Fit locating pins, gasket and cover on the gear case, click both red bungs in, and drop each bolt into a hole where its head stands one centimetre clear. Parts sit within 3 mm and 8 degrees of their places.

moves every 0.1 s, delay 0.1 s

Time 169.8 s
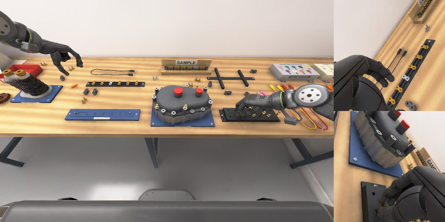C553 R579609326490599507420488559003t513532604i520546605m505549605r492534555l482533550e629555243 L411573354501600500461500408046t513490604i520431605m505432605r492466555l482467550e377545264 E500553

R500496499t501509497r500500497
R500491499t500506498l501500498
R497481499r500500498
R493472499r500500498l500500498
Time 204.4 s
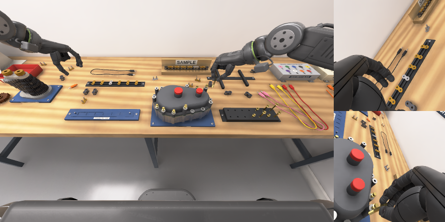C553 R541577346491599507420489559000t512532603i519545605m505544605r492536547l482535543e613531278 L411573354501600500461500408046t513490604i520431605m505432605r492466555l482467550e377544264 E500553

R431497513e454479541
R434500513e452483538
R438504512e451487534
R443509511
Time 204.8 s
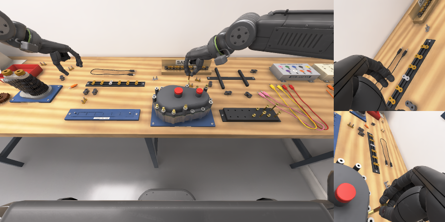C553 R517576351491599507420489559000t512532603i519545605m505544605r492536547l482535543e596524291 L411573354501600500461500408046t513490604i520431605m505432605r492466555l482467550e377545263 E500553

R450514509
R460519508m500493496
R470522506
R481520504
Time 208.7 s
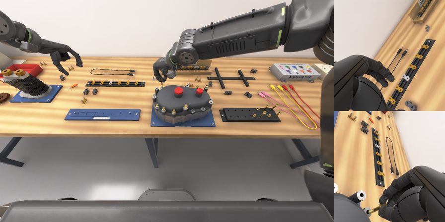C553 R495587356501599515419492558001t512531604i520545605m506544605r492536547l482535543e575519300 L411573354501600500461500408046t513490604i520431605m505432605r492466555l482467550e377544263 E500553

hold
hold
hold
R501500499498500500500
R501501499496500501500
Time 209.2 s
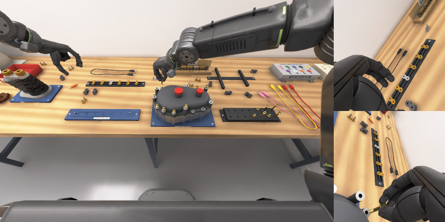C553 R495587356501599514419493558001t512531604i520545605m506544605r492536547l482535543e575520300 L411573354501600500461500408046t513490604i520431605m505432605r492466555l482467550e377544263 E500553

R501504499496500501500
R501505499
R501506499
R501506499
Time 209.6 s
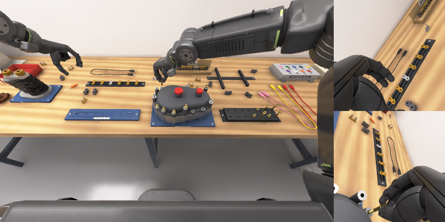C553 R495589356501599511419494558001t512531604i520545605m506544605r492536547l482535543e575522301 L411573354501600500461500408046t513490604i520431605m505432605r492466555l482467550e377544263 E500553

R501507499
R501507499
R501506499
R501506498
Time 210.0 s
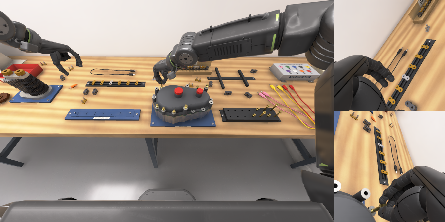C553 R495591356501599511419494558001t512531604i520545605m506544605r492536547l482535543e575523302 L411573354501600500461500408046t513490604i520431605m505432605r492466555l482467550e377544263 E500553

R501506498e496500501
hold
hold
hold
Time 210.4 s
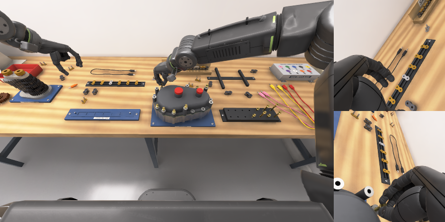C553 R495593356501599511419494558001t512531604i520545605m506544605r492536547l482535543e574522302 L411573354501600500461500408046t513490604i520431605m505432605r492466555l482467550e377544263 E500553

Ri500499500
R501499499500502500500t500503499m500497499
R501499499500503500500t500499500i500500499m500501500
Ri500501500
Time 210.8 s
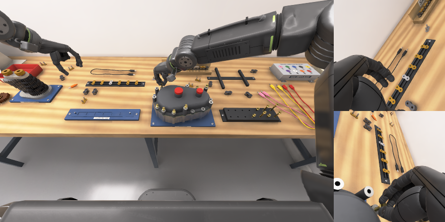C553 R495593356501599511420494559002t512530604i520545605m506544606r492536547l482535543e573522302 L411573354501600500461500408046t513490604i520431605m505432605r492466555l482467550e377544263 E500553

Rt500498500i500502500m500502500
Rt500498500i500503500m500502500
Rt500497500i500504500m500504500
R501496498t500496500i500505500m500507500r500499503l500500502
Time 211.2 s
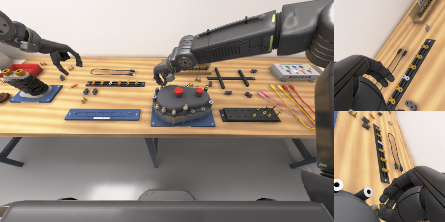C553 R495593356501599511420494560007t512528604i520549605m506547605r492536547l482535543e573521302 L411573354501600500461500408046t513490604i520431605m505432605r492466555l482467550e377544263 E500553

R503491498t500498500i500503500m500505500l500498504
R509484496500500501500t500498500i500503500m500505500r500499505l500499504
R516478494r500500503l500499503
R529477491500500502500r500500502
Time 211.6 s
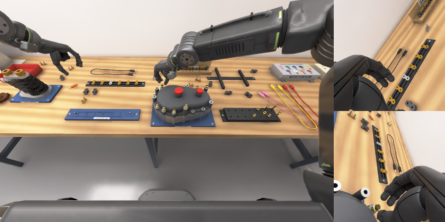C553 R498588355500599511420494560015t512525604i520553605m506553605r492534552l482534547e577520300 L411573354501600500461500408046t513490604i520431605m505432605r492466555l482467550e377544263 E500553

R540480487499500502500r500500502l500500501e539497481
R551485484l500500501e547501476
R558490482499500501500i500501500r500500502l500500501e552507472
R563495481499499501500r500499502l501499502e555513467
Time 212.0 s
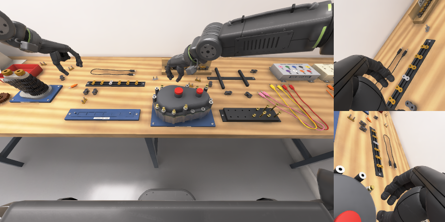C553 R513583350498599510421492560016t512525604i520553605m506554605r492534554l481534548e593520291 L411573354501600500461500408046t513490604i520431605m505432605r492466555l482467550e377544263 E500553

R566499480499499502500e555520463
R568502479e554524458
R568504479499500501500e551534457
R568507478499500501500e547540454
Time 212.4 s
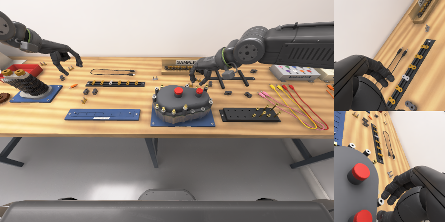C553 R536583343496599510420491560016t512525604i520554605m506554605r492533556l482533550e612528277 L411573354501600500461500408046t513490604i520431605m505432605r492466555l482467550e377544264 E500553

R569509479
R568511479499499501500
R567514479
R565516480498499501500
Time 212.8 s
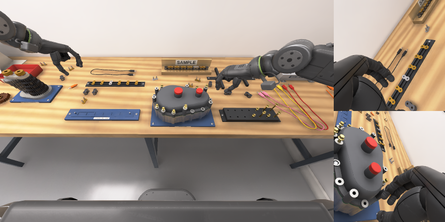C553 R560586336494599510420489559016t512525604i520554605m506554605r492533556l482533550e625542259 L411573354501600500461500408046t513490604i520431605m505432605r492466555l482467550e377545264 E500553

R562518481
R558520482
R553522483499500501500
R547525485
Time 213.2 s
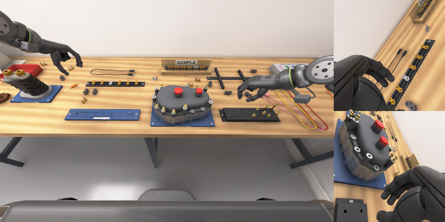C553 R580593330492599508420489559016t512525604i520554605m506554605r492533556l482533550e629552245 L411573354501600500461500408046t513490604i520431605m505432605r492466555l482467550e377545264 E500553

R541527487499500501500
R532529490
R524528492499500501500
R515522495
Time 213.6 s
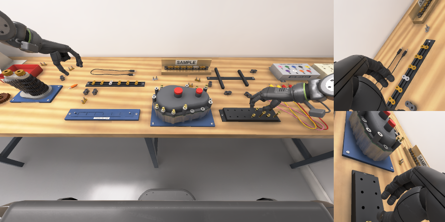C553 R593603327491599508420488559016t512525604i520554605m506554605r492533556l482533550e630556239 L411573354501600500461500408046t513490604i520431605m505432605r492466555l482467550e377545264 E500553

R509516497
R504509498
hold
hold
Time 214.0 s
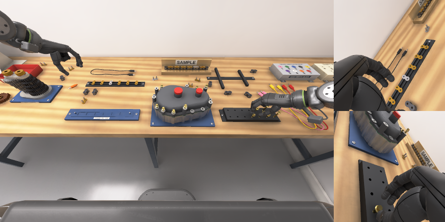C553 R595608326490599507420488559016t512525604i520554605m506554605r492533556l482533550e630557239 L411573354501600500461500408046t513490604i520431605m505432605r492466555l482467550e377544264 E500553

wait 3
R499499499
R498499499
hold
hold
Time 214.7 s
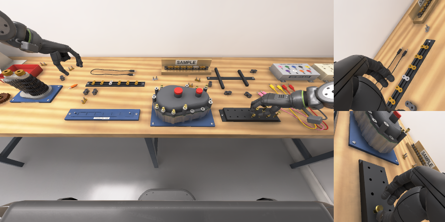C553 R595608326490599507420488559016t512525604i520554605m506554605r492533556l482533550e630557239 L411573354501600500461500408046t513490604i520431605m505432605r492466555l482467550e377544264 E500553

hold
R500501499
R500503499
R500506499
R500508499
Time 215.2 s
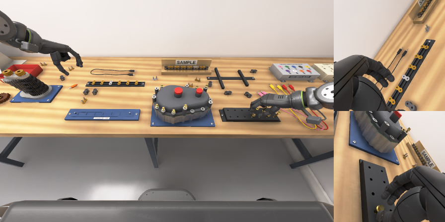C553 R595609326490599507420488559016t512525604i520554605m506554605r492533556l482533550e630557239 L411573354501600500461500408046t513490604i520431605m505432605r492466555l482467550e377544264 E500553

R500507499500499500500
R500505499t500502500i500499500m500497500
R500503499t500504500i500496500m500495500
Rt500504500m500495500
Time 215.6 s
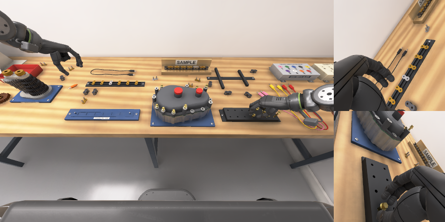C553 R595611326490599507420488559013t512527604i520553605m506551605r492533556l482533550e630556240 L411573354501600500461500408046t513490604i520431605m505432605r492466555l482467550e377544264 E500553

Rt500504500i500496500m500495500
Rt500504500i500496500m500495500
Rt500504500i500496500m500499499
Rt500499500i500496500m500500499
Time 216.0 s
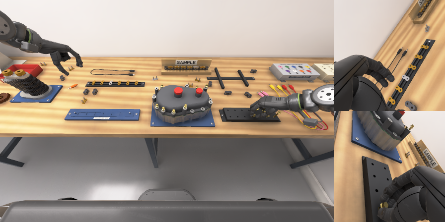C553 R595611326490599507420488558005t512530605i520548605m506547606r492533556l482533550e630556240 L411573354501600500461500408046t513490604i520431605m505432605r492466555l482467550e377544264 E500553

Ri499496500
Rt501504499i499500500m499497500
Rt501510497i499499499m499496499r500501498l500500499
R500499499i499498499m499496499r500500497l500500498
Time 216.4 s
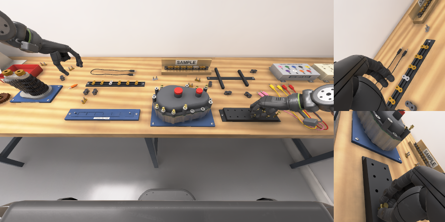C553 R595611326490599507420488558003t513531604i520547605m505547605r492534555l482533550e630556240 L411573354501600500461500408046t513490604i520431605m505432605r492466555l482467550e377544264 E500553

R500496499t500507498i499496498m500496498
R499491499i499495498m500496498r500500498l501500498
R497482500t500506498r500500498l501500498
R494473502t501507498r500500498
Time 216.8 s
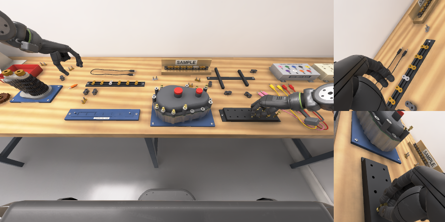C553 R595608326490599507420488558001t512532604i520546605m505546605r492534552l483533547e629556239 L411573354501600500461500408046t513490604i520431605m505432605r492466555l482467550e377544264 E500553

R487467505499500500500r500500498l500500498
R479464508498500501500m500496498r500500498l500500498
R468465513t501508498r500500498
R460466516498500501500r500501498l500501498
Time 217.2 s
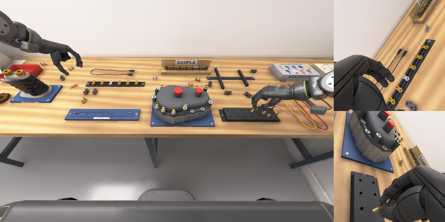C553 R588597329490599505420489559001t512532604i520546605m505546605r492533550l482533545e629554243 L411573354501600500461500408046t513490604i520431605m505432605r492466555l482467550e377544264 E500553

R452468520498500501500m500495498
R446471522498500501500t501508497i499496498
R441475523498500501500t501509497i499495498r499501499l500501499
R439478524m499494496e481473547
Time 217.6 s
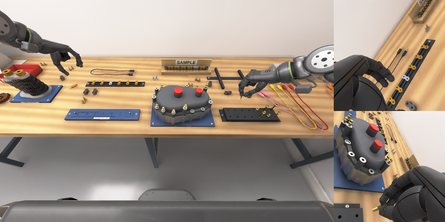C553 R570586337489599502420490559000t512533604i520546604m506546605r492535548l482534543e626547257 L411573354500600500461500408046t513490604i520431605m505432605r492466555l482467550e377544264 E500553

R438482525498500501500t501510497m499493497
R437485526r500501499
R437489526499501501500
R437493526499501501500e462482549
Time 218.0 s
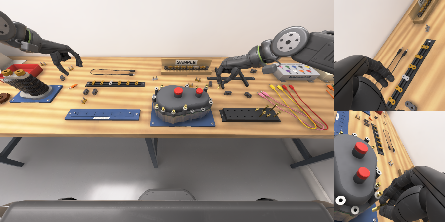C553 R548581346489599499420491559000t512533604i520546604m505545605r492536547l482535543e617537275 L411573354500600500461500408046t513490604i520431605m505432605r492466555l482467550e377544264 E500553

R440498525499500501500e460484545
R443504524498500501500e458488542
R449511521t502510496i499495498m500493496
R457517518499500501500
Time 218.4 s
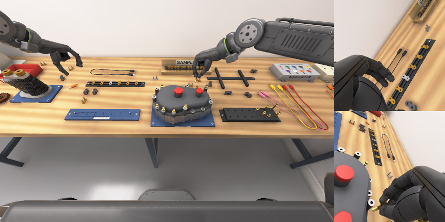C553 R527581355489599496420493559000t512533604i520546604m505545605r492536547l482535543e603533290 L411573354501600500461500408046t513490604i520431605m505432605r492466555l482467550e377544263 E500553

R467522514499500501500
R477525510
R487523506499501501500
R494517502
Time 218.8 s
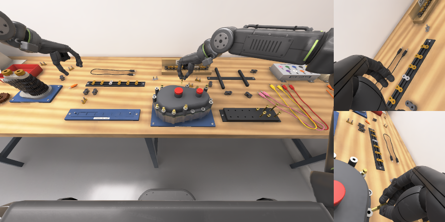C553 R517589359488599495420493560000t512533604i520545604m505545605r492536547l482535543e594536297 L411573354501600500461500408046t513490604i520431605m505432605r492466555l482467550e377544263 E500553

R498509500
hold
hold
hold
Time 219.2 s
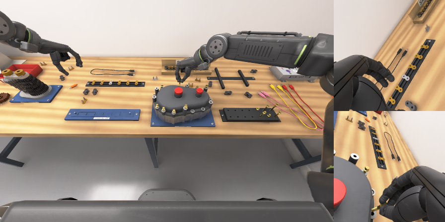C553 R516592359487599494420493560000t512533604i520545604m505545605r492536547l482535543e594537298 L411573354501600500461500408046t513490604i520431605m505432605r492466555l482467550e377544263 E500553

hold
hold
R502499499
R503499499i498495499m499492496
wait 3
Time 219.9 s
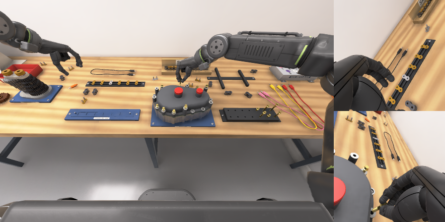C553 R517592360487599494420493560000t512533604i520546605m504545605r492536547l482535543e594537298 L411573354501600500461500408046t513490604i520431605m505432605r492466555l482467550e377544263 E500553

R501500499501500500500
R500501498505500500500
R500503497508500499500e501492497
R500504496507500499500
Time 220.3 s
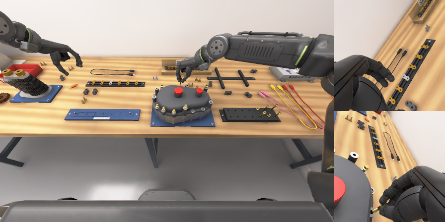C553 R517592360487599498420491560000t512533604i519546605m504545605r492536547l482535543e595536297 L411573354501600500461500408046t513490604i520431605m505432605r492466555l482467550e377544263 E500553

R500506497
R500506498
R501507499
R501506499
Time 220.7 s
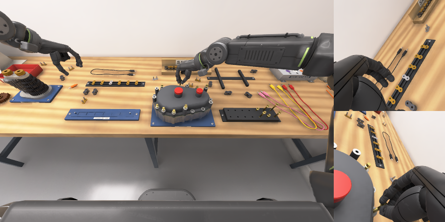C553 R516594359488599502420489559000t512533604i519546605m504545605r492536547l482535543e595535297 L411573354501600500461500408046t513490604i520431605m505432605r492466555l482467550e377544263 E500553

R501504498
Rt501510497m500492495
hold
hold
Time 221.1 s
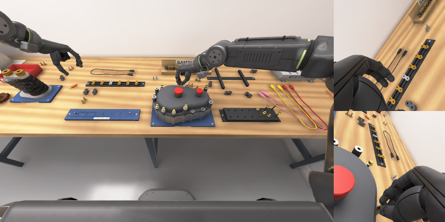C553 R516596359488599502420489559000t512533604i519546605m504544605r492536547l482535543e595536297 L411573354501600500461500408046t513490604i520431605m505432605r492466555l482467550e377544263 E500553

R501499499500498500500t500508497i499496498m500494496
R501499499500497500500t500503499i500499499m500498499
R501499499500497500500t500499500i500501500m500501500
Rt500499500i500501500m500501500
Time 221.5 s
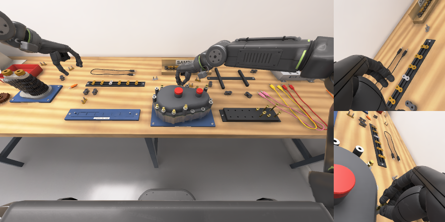C553 R517596359488599502419489558000t512533604i520546605m504545605r492536547l482535543e595537297 L411573354501600500461500408046t513490604i520431605m505432605r492466555l482467550e377544263 E500553

Rt500498500i500502500m500502500
Rt500497500i500503500m500503500
R501496499t501494500i500506500m500507500r500499501l500500501
R502491498t501497500i500502500m500503500r500498502l500498502
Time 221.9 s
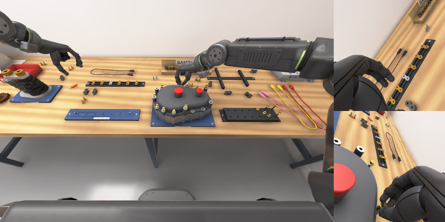C553 R517596359488599502418489557006t511530604i520549605m504548605r492536547l482535543e595537297 L411573354501600500461500408046t513490604i520431605m505432605r492466555l482467550e377544263 E500553

R507484496t501496500i500504500m500505500r500499505l500499504
R514479493501500500500i500502500m501503500
R526477489r500500503l500500502
R537479485501501500500r500500502l500500501e528494475
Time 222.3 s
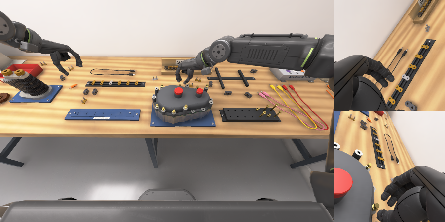C553 R520590358488599502418489557015t512526604i520553605m505554605r492534552l482534546e599535293 L411573353501600500461500408046t513490604i520431605m505432605r492466555l482467550e377544263 E500553

R548484481501501500500t500499500l500500501
R555488478r500500502l500500501
R560492476l500500501
R562496475500500499500r500500502l501500501
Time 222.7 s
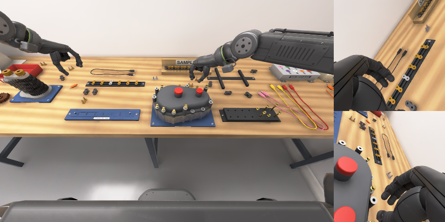C553 R536585352488599504419488558016t512525604i520554605m505554605r492534554l481533548e612537281 L411573354501600500461500408046t513490604i520431605m505432605r492466555l482467550e377544263 E500553

R564500475l501499502e533517455
R564502475500500499500e529515453
R564505474l500500501
R563507474501500499500
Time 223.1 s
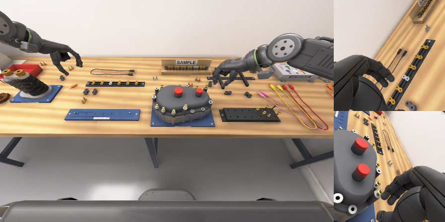C553 R558585343489599505419488558017t512525604i520554605m505554605r492534555l482532550e623543264 L411573354501600500461500408046t513490604i520431605m505432605r492466555l482467550e377545264 E500553

R563509475
R561511476
R558514477
R555517478500501499500
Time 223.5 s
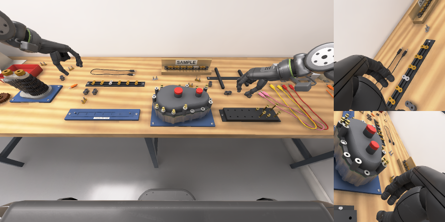C553 R580588335489599506419488558017t512525604i520554605m505554605r492534555l482533550e628550249 L411573354501600500461500408046t513490604i520431605m505432605r492466555l482467550e377544264 E500553

R549520480
R543522482
R534523485500500499500
R526523489501500499500
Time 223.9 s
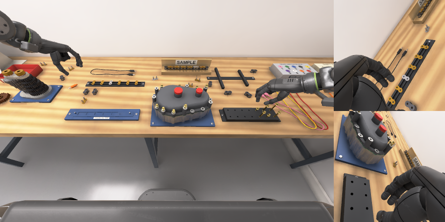C553 R597595328490599506420488558017t512525604i520554605m505554605r492534555l482533550e630555240 L411573354501600500461500408046t513490604i520431605m505432605r492466555l482467550e377544264 E500553

R517520493
R510515495
R505508497
hold
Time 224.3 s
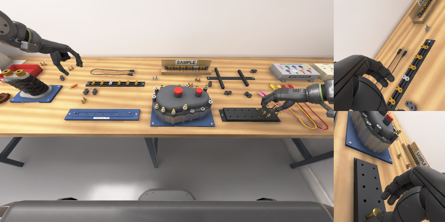C553 R603602326490599507420488558017t512525604i520554605m505554605r492534555l482533550e630556238 L411573354501600500461500408046t513490604i520431605m505432605r492466555l482467550e377544264 E500553

R500500499
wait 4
R498499499
hold
hold
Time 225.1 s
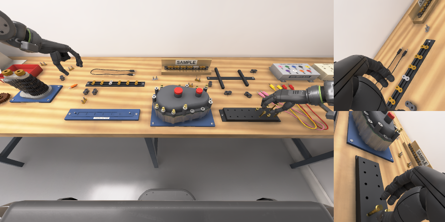C553 R603602326490599507420488558017t512525604i520554605m505554605r492534555l482533550e630556238 L411573354501600500461500408046t513490604i520431605m505432605r492466555l482467550e377544264 E500553

hold
R500501499
R500504499
R500507499
